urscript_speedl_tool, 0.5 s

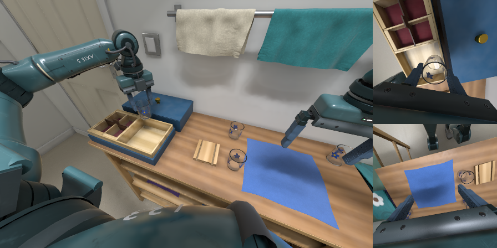R 296 232 171, 0 100 0, -93 0 38, 110. L -174 275 421, 1 100 0, 77 0 64, 57. Base. Head 22 42. Camera 434, 0 67 74, 100 0 0

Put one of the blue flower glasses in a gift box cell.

speedl(in_tool([0.000, 0.000, 0.000, 0.00, 0.00, 0.00]), a=5) # right
rq_move(0) # right
speedl(in_tool([0.132, -0.097, 0.000, 0.02, 0.01, 0.35]), a=5) # left
rq_move(134) # left
set_base([0.000, 0.000, 0.000])
set_head([0.00, 0.00])
